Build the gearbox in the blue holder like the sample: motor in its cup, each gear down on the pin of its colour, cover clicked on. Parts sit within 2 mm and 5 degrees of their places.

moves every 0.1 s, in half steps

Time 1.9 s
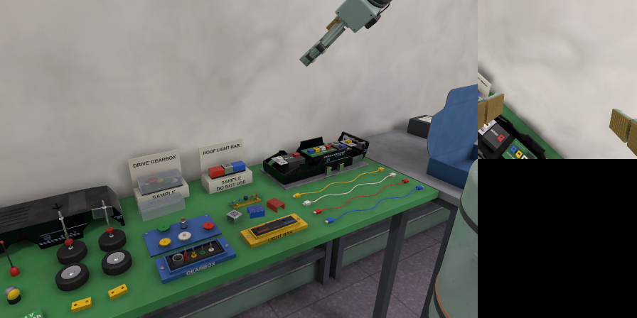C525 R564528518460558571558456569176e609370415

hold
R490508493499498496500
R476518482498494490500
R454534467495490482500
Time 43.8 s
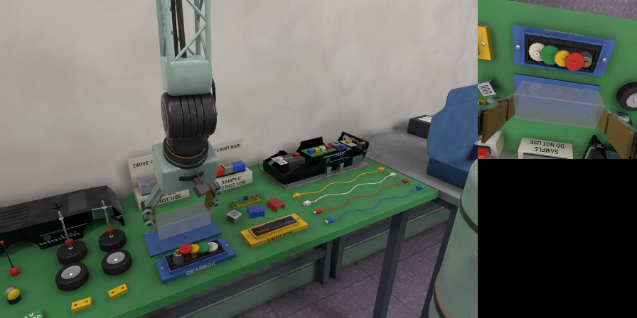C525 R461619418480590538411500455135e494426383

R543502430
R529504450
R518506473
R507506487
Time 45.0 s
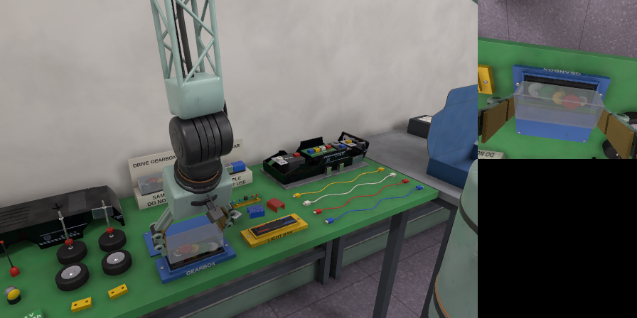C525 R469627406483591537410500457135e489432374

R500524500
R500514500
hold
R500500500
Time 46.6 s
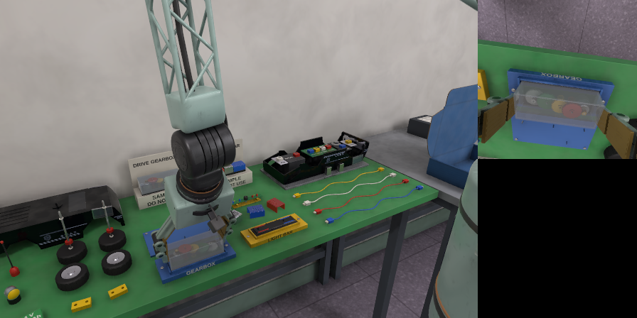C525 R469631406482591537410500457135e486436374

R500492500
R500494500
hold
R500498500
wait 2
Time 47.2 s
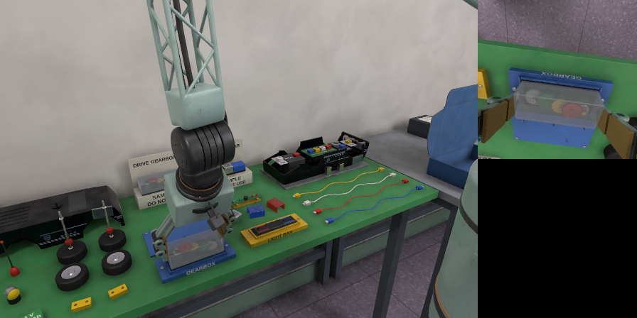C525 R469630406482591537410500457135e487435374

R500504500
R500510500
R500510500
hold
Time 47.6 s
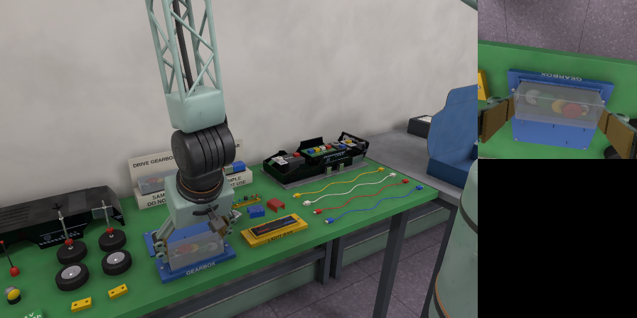C525 R469631406482591538410500457135e486436374

R500504500
hold
hold
R500504500500500500515
hold
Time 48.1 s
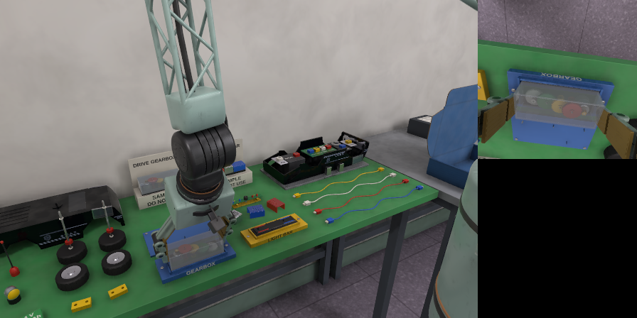C525 R469631406482591538410500457138e486436374

hold
hold
hold
hold
R500492500
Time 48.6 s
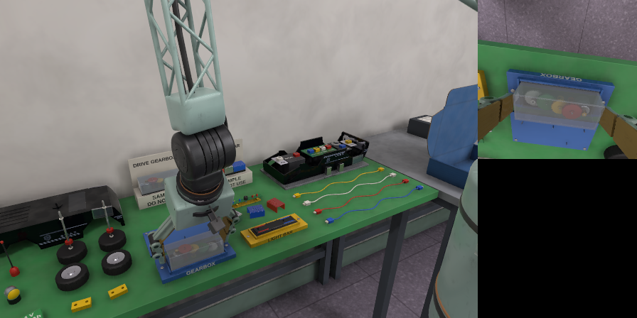C525 R469632406482591538410500457150e485437374

R500474500
R501448499
R503424494
R505414489500500500526
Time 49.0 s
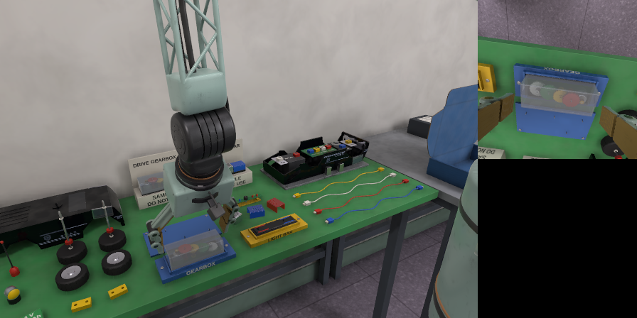C525 R469621406481591538410500456150e492427373

R510418481
R511438480
R507462484
R503484491
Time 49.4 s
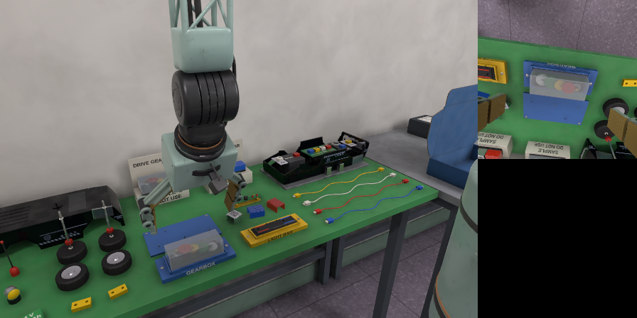C525 R471607402481591537410499456176e502413369

hold
hold
hold
hold
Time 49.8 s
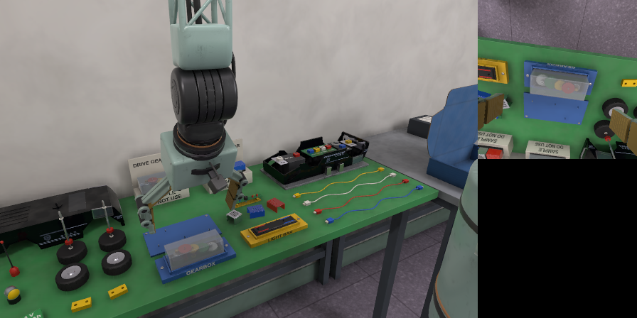C525 R471607402482591538410500456176e502413368

hold
hold
hold
hold
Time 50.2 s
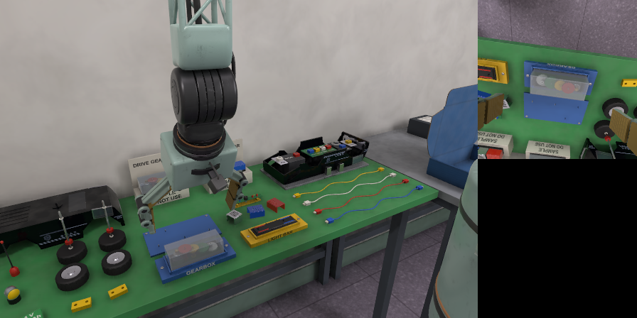C525 R471607402482591538410500456176e502413368

hold
hold
hold
hold
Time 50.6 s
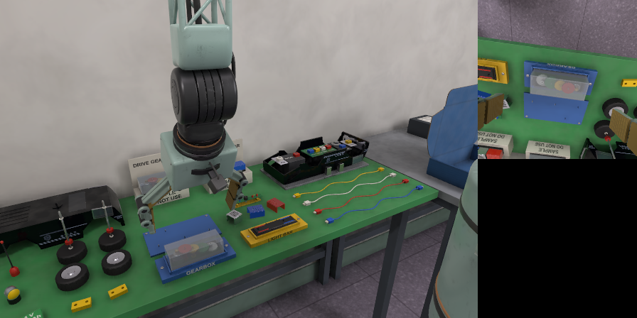C525 R471607402482591538410500456176e502413368

done
